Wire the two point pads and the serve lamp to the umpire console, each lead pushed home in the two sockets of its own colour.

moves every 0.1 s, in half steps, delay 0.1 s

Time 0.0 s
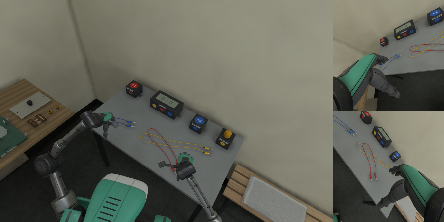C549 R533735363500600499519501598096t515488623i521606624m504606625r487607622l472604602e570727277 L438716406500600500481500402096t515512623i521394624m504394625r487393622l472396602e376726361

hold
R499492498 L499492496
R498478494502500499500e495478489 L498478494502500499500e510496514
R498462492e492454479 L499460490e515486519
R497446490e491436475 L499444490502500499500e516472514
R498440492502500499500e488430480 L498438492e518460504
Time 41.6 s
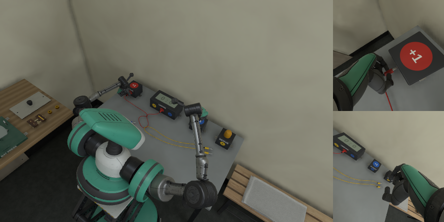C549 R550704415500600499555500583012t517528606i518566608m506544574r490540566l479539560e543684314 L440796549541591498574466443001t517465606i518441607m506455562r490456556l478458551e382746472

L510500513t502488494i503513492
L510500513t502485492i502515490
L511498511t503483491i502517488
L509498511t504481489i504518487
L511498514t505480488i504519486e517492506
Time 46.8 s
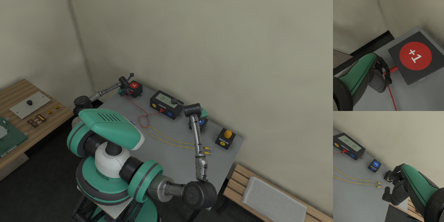C549 R550704414500600499555500583012t517528606i518566608m506544574r490540566l479539560e543683314 L440797549540592498576466444000t515459605i519444608m507455563r490457556l478458551e382746472

hold
hold
L506502503
L503502500
L503502497
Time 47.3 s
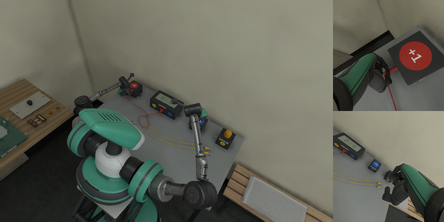C549 R550704415500600499555500583012t517528606i518566608m506544574r490540566l479539560e543684314 L440797549540592498575466444000t516459606i519444608m507455563r490457556l478458551e382746472

L501502496
L501502496
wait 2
Lt505481486i505520485m500500501l500500501
L501500499t503493494i502509493m500501505r500501504l501501503
Lt502507501i500495499m500501506r500503508l501502507
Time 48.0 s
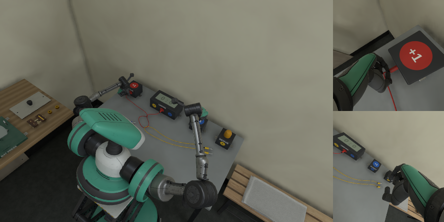C549 R550704415500600499555501583012t517528606i518566608m506544574r490540566l479539560e543684314 L440797548540592498575466444000t516459605i519445608m507456564r490457557l478459552e382746472

L499496496t501513501i499489500m500501506r500502505l500502505
L493490493t501514502i499488500
L487480490t500509501i499490501m500500506r500500502l500500502
L479466482t500503500i499497500
L469452469t500499500i500501501
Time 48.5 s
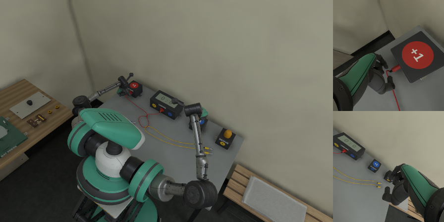C549 R550704415500600499555501583012t517528606i518566608m506544574r490540566l479539560e543684314 L438793546540592498575466443014t518473607i517432607m507457573r490460564l478460558e379745471

L460444449i500502500r500500502l501500501
L456442434
L454446424
L456450420l500500501
L462458425
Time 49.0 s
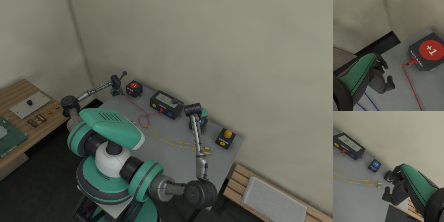C549 R550704415500600499555501583012t517528606i518566608m506544574r490540566l479539560e543683314 L428780530540592499575466443012t518472607i517433608m507457574r490460566l479461559e362739463

L469464435
L477474452
L483482469
L493492484
L497496494
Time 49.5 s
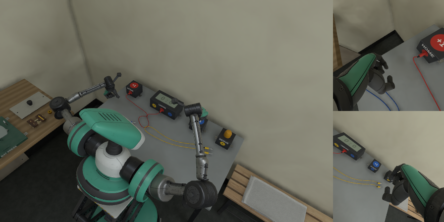C549 R550704415500600499555501583012t517528606i518566608m506544574r490540566l479539560e543684314 L422774519540592499575466443012t518472607i517433608m507457574r490460566l479461560e354735457

hold
hold
hold
hold
L499498499
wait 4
R500500500500498500500
R499502501500496497500
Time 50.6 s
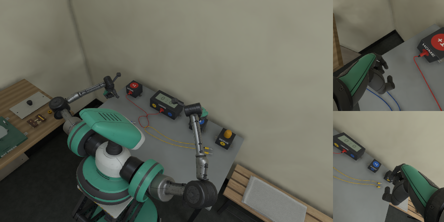C549 R550704415500600499555501584012t517528606i518566608m506544574r490540566l479539560e543684314 L422773519540592498575466444012t518472607i517433608m507457574r490460566l479461560e353735456

R499502501500494497500
R499504501499490496500
R497504503500486494500
R496506504499484493500
R496508504500482492500
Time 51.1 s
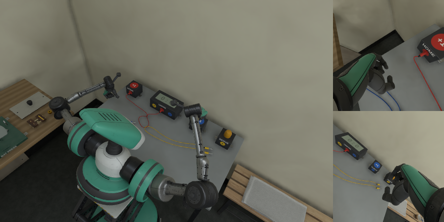C549 R549705415505600499547499588012t517528606i518566608m506544574r490540566l479539560e544685314 L422774519540592498575466444012t518472607i517433608m507457574r490460566l479461560e353735456

R494510506499478490500e503506497
R496510507499476487500e504506496
R494510509500472486500e506506497
R494510509501470484500e510512496
R492512509500468483500e510514496
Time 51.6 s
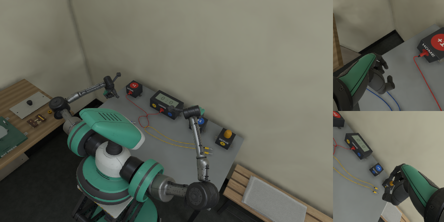C549 R548708418516599501526495597012t517528606i518566608m506544574r490540566l479539560e546687313 L422773519540592498575466444012t518472607i517433608m507457574r490460566l479461560e353735456

R492512509501466482500e510514496 L500500500
R490512513501462479500e510514496
R490512513503460477500e513516496
R489512514504458473500e513518496
R489510517506456472500e513520496
